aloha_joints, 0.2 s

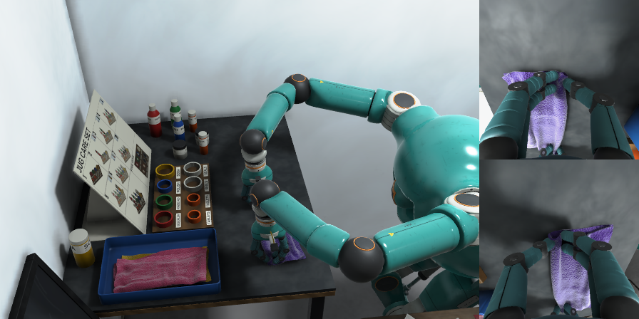R joints 122 54 -80 89 -79 89 60, 549 -102 19, -8 1 -100, -100 -2 8, 9, tips 0 -15 146, 12 11 146, -12 11 146. L joints 122 56 -82 91 -78 88 63, 545 115 19, -8 -1 -100, 100 2 -8, 8, tips 0 15 146, 12 -10 147, -12 -11 146. Torso joints 305. Base. Camera 692 1071 1110, -6 -79 -61, -100 9 -3
[2.134, 0.985, -1.429, 1.591, -1.361, 1.531, 1.093, 0.06, 0.000, 0.015, 0.146, 0.012, -0.010, 0.147, -0.012, -0.011, 0.146, 2.122, 0.941, -1.401, 1.551, -1.373, 1.553, 1.051, 0.07, 0.000, -0.015, 0.146, 0.012, 0.011, 0.146, -0.012, 0.011, 0.146, 0.305, 0.000, 0.000, 0.000]

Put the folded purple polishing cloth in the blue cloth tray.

[2.131, 0.985, -1.431, 1.594, -1.362, 1.529, 1.096, 0.04, 0.000, 0.015, 0.146, 0.012, -0.005, 0.147, -0.012, -0.007, 0.147, 2.119, 0.940, -1.402, 1.551, -1.373, 1.550, 1.051, 0.00, 0.000, -0.012, 0.146, 0.012, 0.007, 0.146, -0.012, 0.008, 0.147, 0.305, 0.000, 0.000, 0.000]
